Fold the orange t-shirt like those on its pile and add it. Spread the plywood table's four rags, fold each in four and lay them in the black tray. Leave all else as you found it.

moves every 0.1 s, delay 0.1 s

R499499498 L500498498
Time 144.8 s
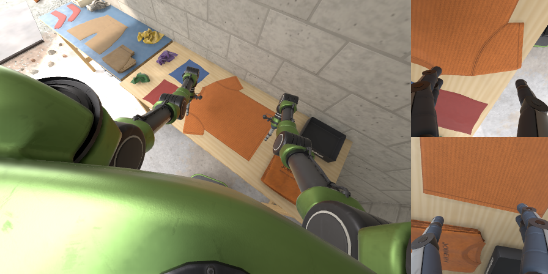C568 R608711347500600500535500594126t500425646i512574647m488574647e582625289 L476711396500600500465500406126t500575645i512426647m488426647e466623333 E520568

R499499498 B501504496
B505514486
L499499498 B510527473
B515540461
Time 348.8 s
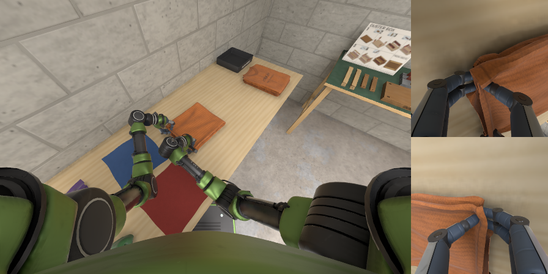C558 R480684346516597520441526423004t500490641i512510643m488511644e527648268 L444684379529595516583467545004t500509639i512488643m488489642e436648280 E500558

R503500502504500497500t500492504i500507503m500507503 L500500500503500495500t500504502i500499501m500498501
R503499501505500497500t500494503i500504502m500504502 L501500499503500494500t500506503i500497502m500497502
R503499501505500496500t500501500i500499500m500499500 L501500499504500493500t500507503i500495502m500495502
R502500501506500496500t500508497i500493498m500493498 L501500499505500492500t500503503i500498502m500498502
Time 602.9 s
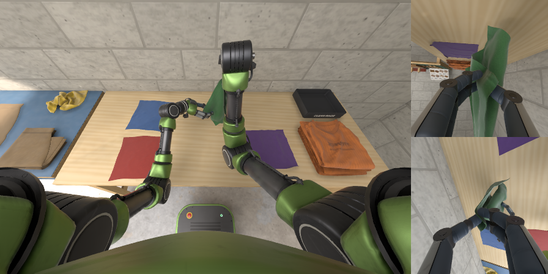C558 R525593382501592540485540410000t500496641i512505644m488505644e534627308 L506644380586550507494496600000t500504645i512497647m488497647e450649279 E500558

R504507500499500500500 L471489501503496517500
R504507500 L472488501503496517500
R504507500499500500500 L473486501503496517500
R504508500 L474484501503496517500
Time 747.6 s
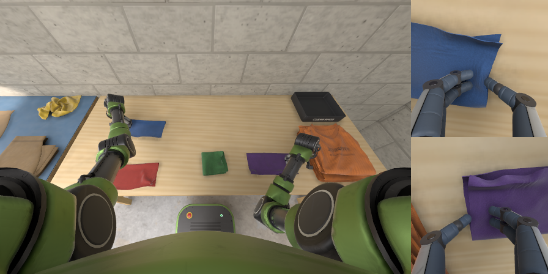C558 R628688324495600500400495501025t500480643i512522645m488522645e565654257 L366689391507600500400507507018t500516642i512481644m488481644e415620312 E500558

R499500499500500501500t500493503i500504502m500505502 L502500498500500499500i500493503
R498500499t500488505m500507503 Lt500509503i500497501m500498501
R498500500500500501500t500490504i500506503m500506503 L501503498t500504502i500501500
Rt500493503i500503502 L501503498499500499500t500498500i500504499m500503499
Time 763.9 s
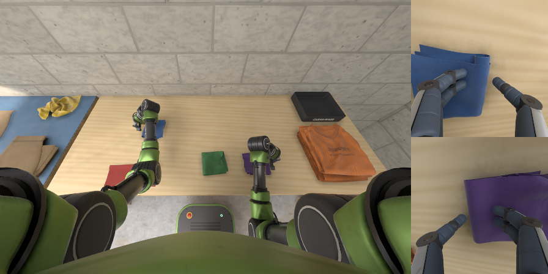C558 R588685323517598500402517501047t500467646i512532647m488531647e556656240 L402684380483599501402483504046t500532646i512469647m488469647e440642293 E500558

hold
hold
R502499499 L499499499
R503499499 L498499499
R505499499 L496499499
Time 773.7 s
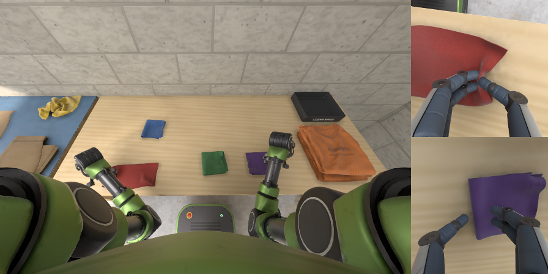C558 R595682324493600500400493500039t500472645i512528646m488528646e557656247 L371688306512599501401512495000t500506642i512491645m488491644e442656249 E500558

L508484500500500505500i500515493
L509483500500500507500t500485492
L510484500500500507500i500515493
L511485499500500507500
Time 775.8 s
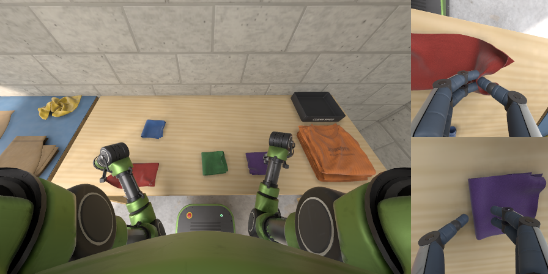C558 R595682324493600500400493500039t500472645i512528646m488528646e557656247 L387672307480598500402480494000t500505641i512491645m488492644e450655237 E500558

L528495501500500509500
L528498501500500509500
L528502501501500508500
L527505501501500508500
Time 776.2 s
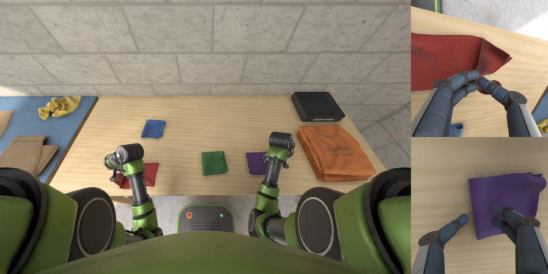C558 R595682324493600500400493500039t500472645i512528646m488528646e557656247 L396670307470595500405470494000t500505641i512491645m488492644e449655231 E500558

L527508501501499508500t500485492
L526511500501499508500
L525513500500499507500
L524514500500500507500
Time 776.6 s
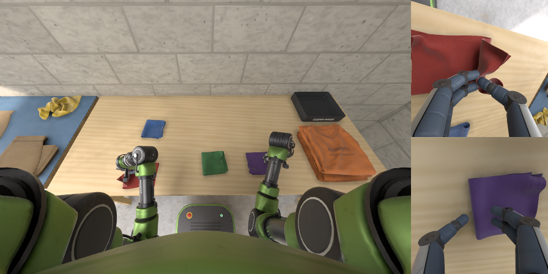C558 R595682324493600500400493500039t500472645i512528646m488528646e557656247 L404672308461592501408461494000t500505641i512491645m488492644e447654227 E500558

L524515501500500506500
L523516501501500506500
L522517501501500506500
L520518500501500505500
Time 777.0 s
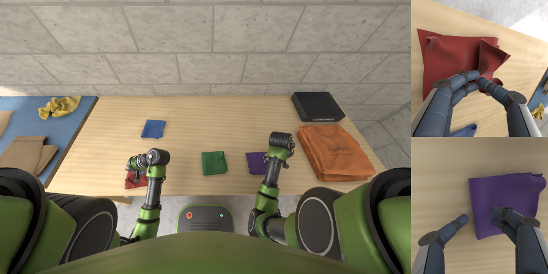C558 R595682324493600500400493500039t500472645i512528646m488528646e557656247 L412677309453588501412454493000t500505641i512491645m488492644e443654225 E500558

L516517500500500504500i500515493
L512514499500500503500
L508509499500500502500
hold
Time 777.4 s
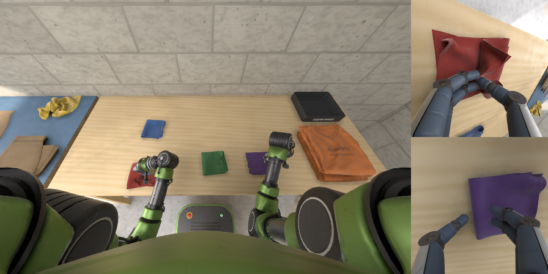C558 R595682324493600500400493500039t500472645i512528646m488528646e557656247 L417682309449586502414450493000t500505641i512492645m488492644e441654226 E500558

hold
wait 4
L499500500
hold
hold
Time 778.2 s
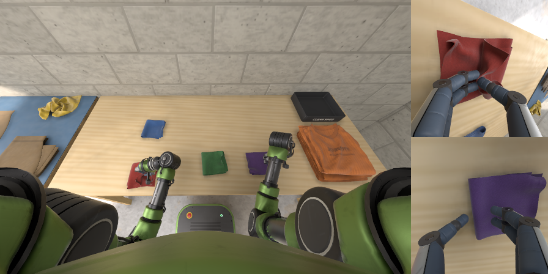C558 R595682324493600500400493500039t500472645i512528646m488528646e557656247 L418683309449586502414449493000t500505641i512492645m488492644e441654226 E500558

hold
L502501499500499503500
L505502499501499507500
L509503499502499513500
L512503499502499516500
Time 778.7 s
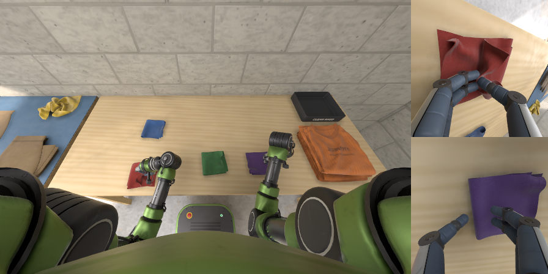C558 R595682324493600500400493500039t500472645i512528646m488528646e557656247 L418683309447584501416447492000t500505641i512492645m488492644e440654227 E500558

L511502499502500510500t500487493i500513494m500512495
L509500499502500501500t500488494i500512495m500511496
L506499499502501494500t500492497i500509497m500508497
L505499499501501490500t500503501i500501500m500499500
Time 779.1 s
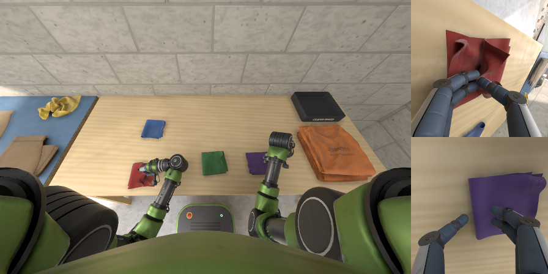C558 R595682324493600500400493500039t500472645i512528646m488528646e557656247 L421684309437578503423437491000t500505641i512492645m488492644e439654228 E500558

L504500499501501487500t500510504i500495502m500494502
L505500500502501484500t500512504i500492501m500491502
L506500499502502481500t500512503i500491501m500491502
L507500499503502479500t500506501m500495501
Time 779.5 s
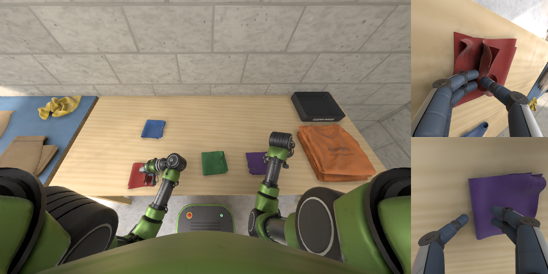C558 R595682324493600500400493500039t500472645i512528646m488528646e557656247 L423684309447585505415448491008t500513645i512488646m488488646e439654227 E500558

L507500499503502478500t500504500i500496500m500496500
L508501499503502477500t500503500i500496500m500496500
L509501499503503477500t500503500
L510502499504503477500i500497500m500497500
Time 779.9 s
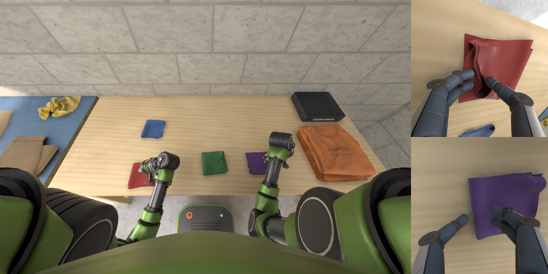C558 R595682324493600500400493500039t500472645i512528646m488528646e557656247 L426685309468595508405469491021t500520646i512481646m488482647e440653224 E500558

L511501499504503479500
L512500500504502481500t500501500
L513500500503502485500
L514500499503501489500
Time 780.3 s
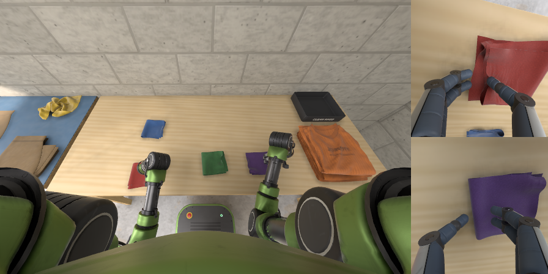C558 R595682324493600500400493500039t500472645i512528646m488528646e557656247 L430686309492599512400492494026t500522646i512479646m488479647e443652220 E500558

L515500499503501491500
L515499499503501493500
L515499499503501494500
L515498500503501496500
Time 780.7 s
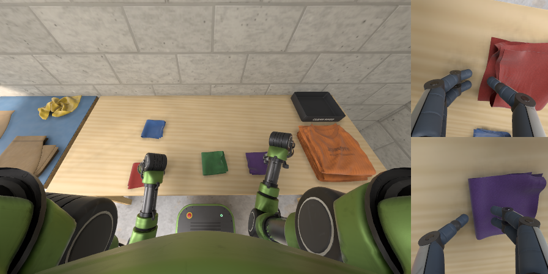C558 R595682324493600500400493500039t500472645i512528646m488528646e557656247 L435686309503599515400504495027t500522646i512479646m488479647e443652219 E500558

L514496500503501497500
L512493500504500499500
L510490499
L507487499503500501500
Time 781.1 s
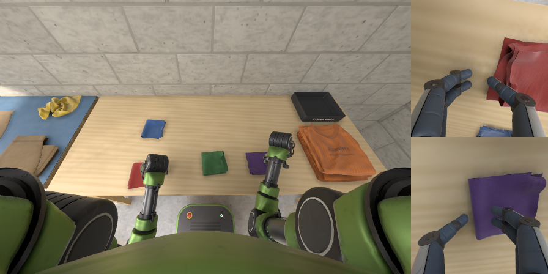C558 R595682324493600500400493500039t500472645i512528646m488528646e557656247 L439685310507598518400508496027t500522646i512479646m488479647e442652218 E500558

L505485499503500501500
L503485499
L502487499
L501489499501500500500
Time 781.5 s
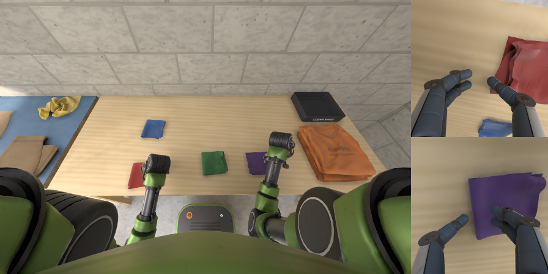C558 R595682324493600500400493500039t500472645i512528646m488528646e557656247 L441681310506597522400507496027t500522646i512479646m488479647e440651218 E500558

hold
hold
hold
L500499499
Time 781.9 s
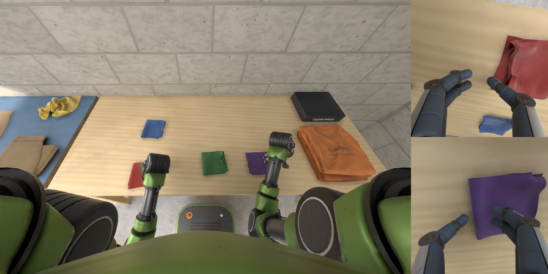C558 R595682324493600500400493500039t500472645i512528646m488528646e557656247 L441678310506597522400507496027t500522646i512479646m488479647e440652218 E500558

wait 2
L496499499500500501500
L491499499499499502500t500501500i500499500m500498500
L484498500498499503500
L478498500497499504500t500502500i500498500m500498500
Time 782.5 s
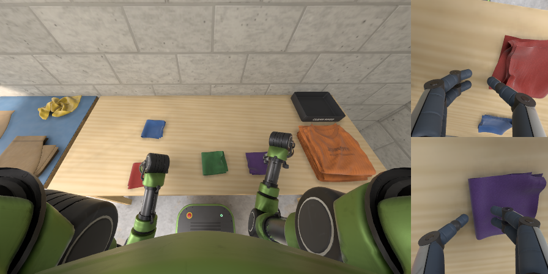C558 R595682324493600500400493500039t500472645i512528646m488528646e557656247 L440678310504597522400506496028t500523646i512478646m488478647e440652218 E500558

L474497501496499504500
L472498501496499505500t500502500i500498500m500498500
L472498500495499505500t500502500
L472499500495499506500t500502500i500498500m500498500
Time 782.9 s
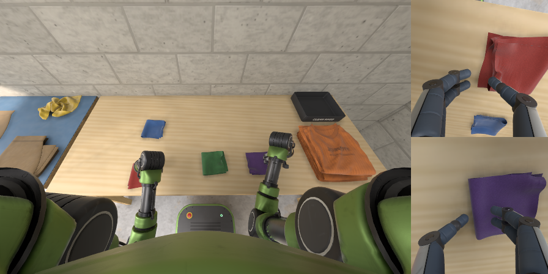C558 R595682324493600500400493500039t500472645i512528646m488528646e557656247 L432677310500598518400501495032t500525646i512476647m488476647e443652220 E500558

L472499500495499506500
L472499500495499506500t500502500i500498500m500498500
L472500500495499506500
L472500500495500505500i500498500
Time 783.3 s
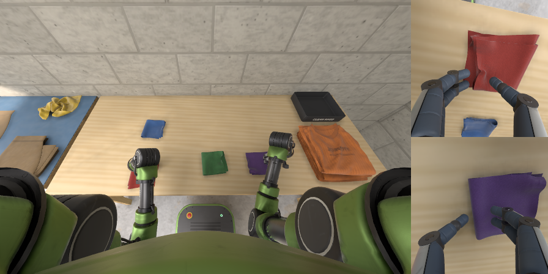C558 R595682324493600500400493500039t500472645i512528646m488528646e557656247 L423677310494599512400495494036t500527646i512474647m488474647e446653224 E500558

L472502500495500505500
L472503499495500505500t500501500m500499500
L473506499495499505500i500499500
L474507499496499505500
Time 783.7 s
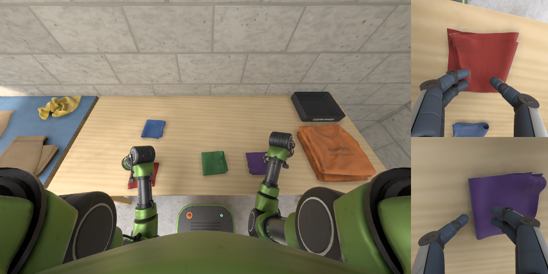C558 R595682324493600500400493500039t500472645i512528646m488528646e557656247 L414678310489599506401489494038t500528646i512473647m488473647e448654227 E500558

L479512500496500505500
L484516499496500505500
L492518499
L497516499
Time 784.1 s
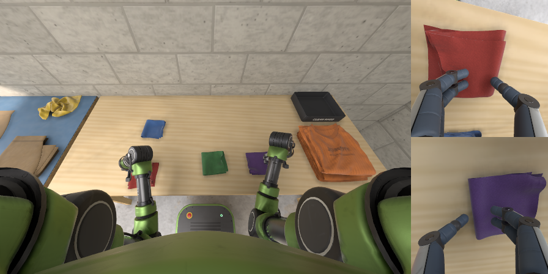C558 R595682324493600500400493500039t500472645i512528646m488528646e557656247 L408682310484599502401484494039t500528646i512473647m488473647e448654229 E500558

hold
hold
L500502499
hold
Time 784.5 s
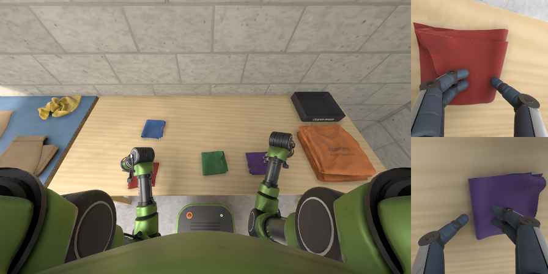C558 R595682324493600500400493500039t500472645i512528646m488528646e557656247 L407685310483598501402483494039t500528646i512472647m488473647e448654228 E500558

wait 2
L501499499
L503499499
L505500500
L507500500
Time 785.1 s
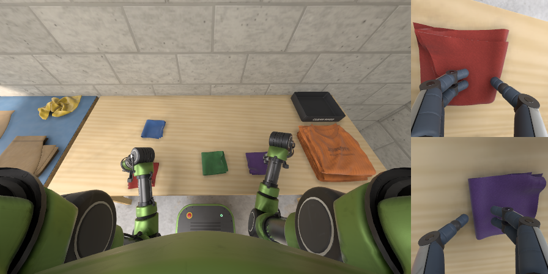C558 R595682324493600500400493500039t500472645i512528646m488528646e557656247 L408685310483598501402483494039t500528646i512472647m488473647e448654228 E500558

L509500500
L509499499
L509499499
L509500499
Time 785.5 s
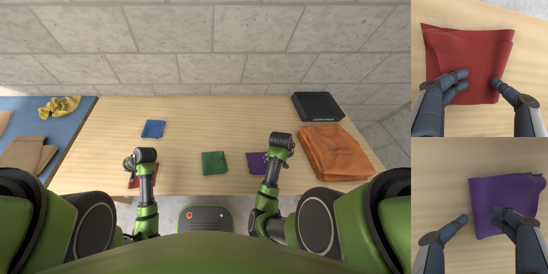C558 R595682324493600500400493500039t500472645i512528646m488528646e557656247 L410685311483598501402483494039t500528646i512472647m488473647e448654228 E500558

L508500500
L506500500
hold
hold
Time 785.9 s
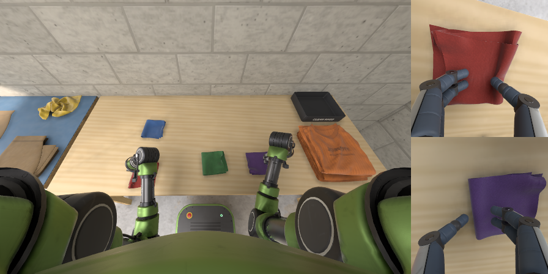C558 R595682324493600500400493500039t500472645i512528646m488528646e557656247 L413685311483598501402483494039t500528646i512472647m488473647e447654228 E500558

hold
hold
L500496499499500499500
L498491499499501497500
L495486498499501494500
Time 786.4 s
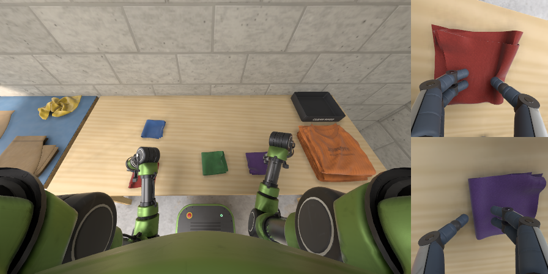C558 R595682324493600500400493500039t500472645i512528646m488528646e557656247 L413685311483599501402483495039t500528646i512472647m488473647e447654228 E500558

L490484497499502490500
L485487496499502488500
L480492496500502486500
L476497496500501487500
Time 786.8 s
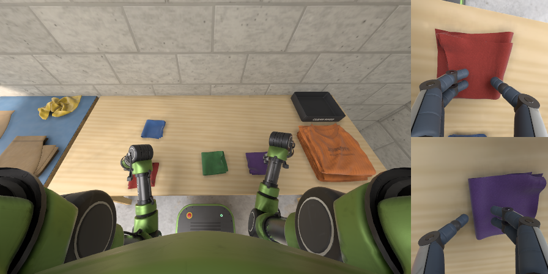C558 R595682324493600500400493500039t500472645i512528646m488528646e557656247 L411681310492600500400492496039t500528646i512472647m488473647e448655231 E500558

L475501495501501488500
L478502496501501491500
L482502496501501493500
L489501497
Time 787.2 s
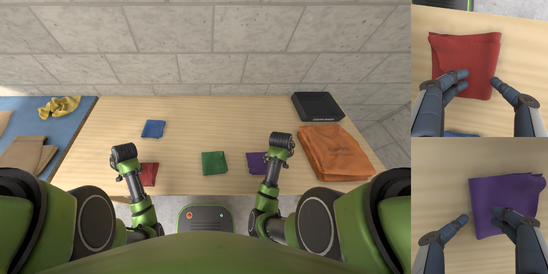C558 R595682324493600500400493500039t500472645i512528646m488528646e557656247 L403681309506600500400506498039t500528646i512472647m488473647e450655236 E500558

hold
hold
hold
hold
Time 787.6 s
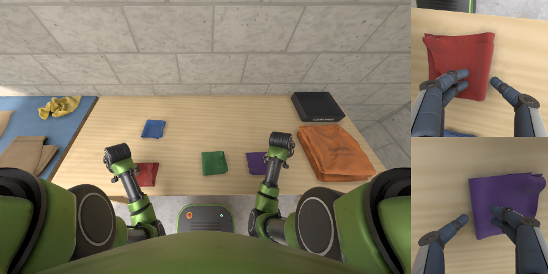C558 R595682324493600500400493500039t500472645i512528646m488528646e557656247 L401681309509600500400509498039t500528646i512472647m488473647e450655237 E500558

R500500500 L498500499
R499501500 L496500499500500501500
L493501499500500502500
R499502499 L490502499500500503500
R499502499 L489503499500500503500
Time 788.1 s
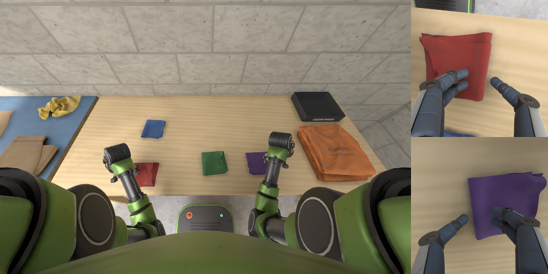C558 R595683324493600500400493500039t500472645i512528646m488528646e557656247 L400681309508600500400508498039t500528646i512472647m488473647e450655237 E500558

R499503499 L489503499500500504500
R499504499 L490504499500500504500
R499505499 L492506499500500505500
R500505499 L495509499
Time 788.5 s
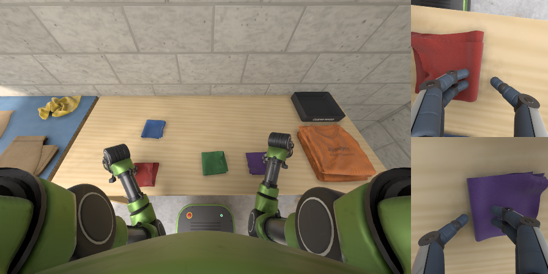C558 R594684324493600500400493500039t500472645i512528646m488528646e557656246 L396683309503600500400503498039t500528646i512472647m488473647e450655237 E500558

R500505499 L498510499
R500505499 L501509499
R500505499 L504507499
R500504499 L508505499
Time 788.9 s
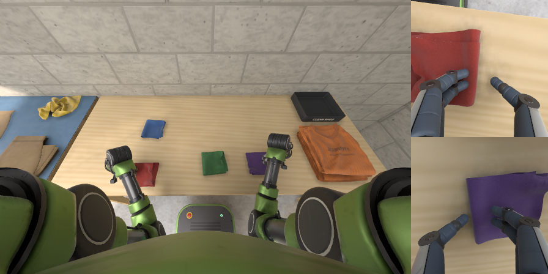C558 R594686324493600500400493500039t500472645i512528646m488528646e556656246 L396686309501600500400501498039t500528646i512472647m488473647e451655236 E500558

R500504499 L510503499
R500503499 L512501499
R500503499 L512500500500500498500
R500503499 L511501500500500496500
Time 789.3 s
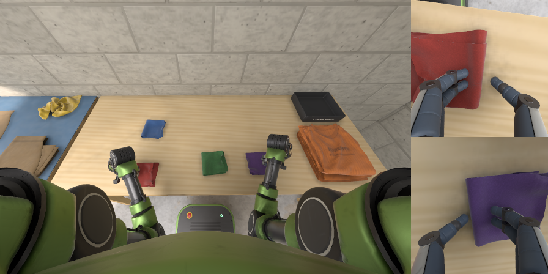C558 R594687324493600500400493500039t500472645i512528646m488528646e556656245 L399687309501600500400501498039t500528646i512472647m488473647e451655234 E500558

R500503499 L510503500500500495500
R500503499 L506504500500500494500
R500503499 L504505499500500495500
L501503499500500496500
